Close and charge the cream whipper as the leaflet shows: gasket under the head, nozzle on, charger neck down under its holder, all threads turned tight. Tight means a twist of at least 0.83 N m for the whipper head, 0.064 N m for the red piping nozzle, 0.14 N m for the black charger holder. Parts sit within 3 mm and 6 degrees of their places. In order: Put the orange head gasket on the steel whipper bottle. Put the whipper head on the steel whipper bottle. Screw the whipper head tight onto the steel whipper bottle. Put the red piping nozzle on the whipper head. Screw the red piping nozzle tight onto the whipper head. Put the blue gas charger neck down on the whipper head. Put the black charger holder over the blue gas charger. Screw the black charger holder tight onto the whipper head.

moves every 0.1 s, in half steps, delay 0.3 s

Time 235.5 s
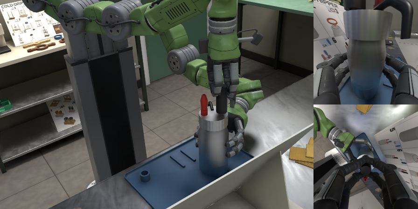C530 R528597431500600500506500400000t519494645i518505645m482505645r482494645e469560474 L522637431444514419418500557072t519545646i518457646m482456647r482545647e510621543

Rt500492502i500510502r500490502
Rt500498501i500504501m500504501r500495501
Ri500501500m500501500r500499500
R495500503500490500500m500499500r500502500
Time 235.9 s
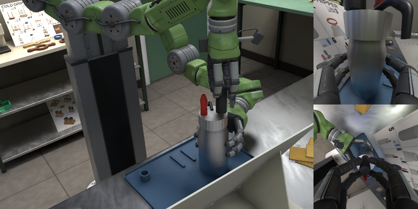C530 R528596431500600500506500400018t518483646i518517647m482517647r482482647e469560474 L522637431444514419418500557072t519545646i518457646m482456647r482545647e510621543

R495500503500470500500
R495498503500442500500
R495498503500414500500
R494498501500392500500
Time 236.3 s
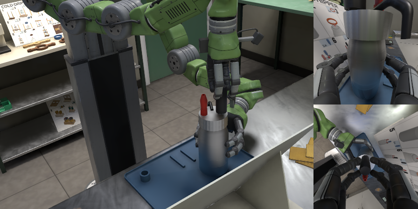C530 R528597431500600500515500401020t518482647i518518647m482518647r482482647e469559474 L522637431444514419418500557072t519545646i518457646m482456647r482545647e510621543

R494498501500384500500
R495498503500384500500e495474503 Le502500498
R495498503500384500500
R495496503500382500500
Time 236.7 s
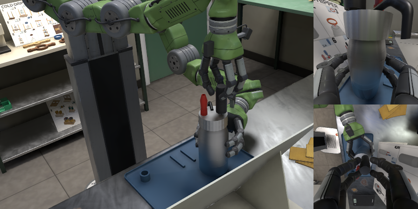C530 R528597431500600500575500434020t518482647i518518647m482518647r482483647e468557475 L522637431444514419418500557072t519545646i518457646m482457647r482545647e510621543

R494498501500382500500
R496498501500382500500
R496498503500384500500
R496498503500382500500e498488500
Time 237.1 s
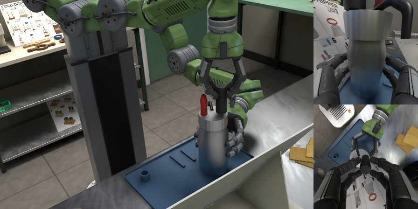C530 R528597431500600500599500511020t518482647i518518647m482518647r482483647e467552475 L522637431444514419418500557072t519545646i518457646m482456647r482545647e510622543

R495498503500382500500e500496498
R494498501500382500500e500500498
R494498501500384500500e502500498
R496498503498382500500e502502498
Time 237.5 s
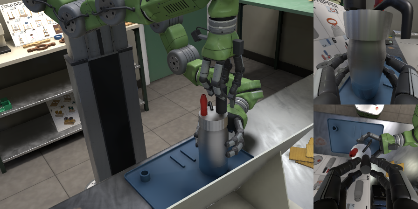C530 R528597431500600500558500581020t518482647i518518647m482518647r482483647e466550476 L522637431444514419418500557072t519545646i518457646m482457647r482545647e510622543

R496498503498382500500e502500498
R496498503500382500500e502500498
R495498503500384500500e501500496
R494498501500382500500e500500498
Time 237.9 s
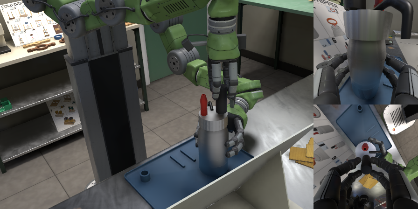C530 R528597431500600500479500598020t518482647i518518647m482518647r482483647e466550476 L522637431444514419418500557072t519545646i518457646m482457647r482545647e510622543

R495500503500382500500e502500498
R496498503500382500500e502500498
R496498503500382500500e502502498
R496498501500382500500e502498498 Le504494497
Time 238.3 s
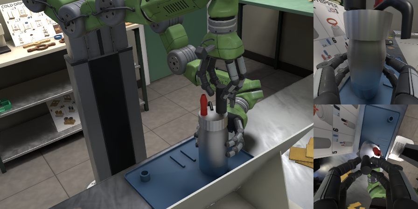C530 R528597431500600500413500550020t518482647i518518647m482518647r482483647e466550476 L522637431444514419418500557072t519545646i518457646m482457647r482545647e510622543

R496498501500382500500e502498498
R494498501500384500500e502500498
R495500503500384500500e502502498
R496498503500398500500e502500498
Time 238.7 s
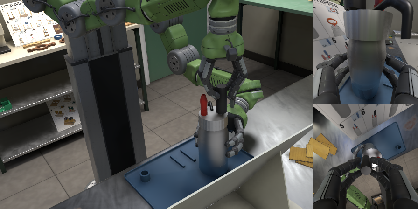C530 R528596431500600500405500469020t518482647i518518647m482518647r482483647e466549476 L522637431444514419418500557072t519545646i518457646m482457647r482545647e510621543

R496498503500424500500
R494498501500454500500
R494498501500480500500
hold
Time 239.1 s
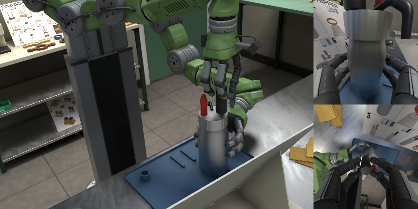C530 R528597431500600500447500415020t518482647i518518647m482518647r482483647e466549476 L522637431444514419418500557072t519545646i518457646m482457647r482545647e510622543

hold
Rt500504500i500497500m500497500r500504500
Rt500506500i500495500m500495500r500506500
Rt500506500i500495500m500494500r500506500
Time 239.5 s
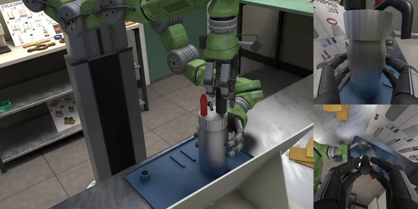C530 R528597431500600500455500411020t518482647i518518647m482518647r482483647e466549476 L522637431444514419418500557072t519545646i518457646m482457647r482545647e510622543

Rt500506500i500495500m500494500r500506500
Rt500506500i500495500m500494500r500506500
Rt500506500i500495500m500494500r500502500
R496498503500502498500t500505499i500495500m500494499r500501499
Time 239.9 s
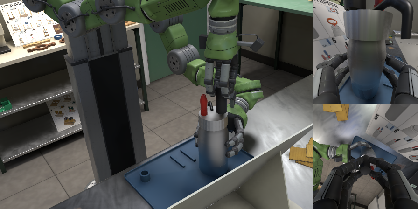C530 R528597431500600500455500411008t518489647i518513647m482512647r482488647e466549476 L522637431444514419418500557072t519545646i518457646m482457647r482545647e510621543

R496498501500518498500i500495500m500494499
R496500501500542500500t500505498i500496498m500493497r500507497
R496500503500574500500t500511495i500487493m500484492r500517493
R496498503500598498500t500517491i500478487m500475486r500526487
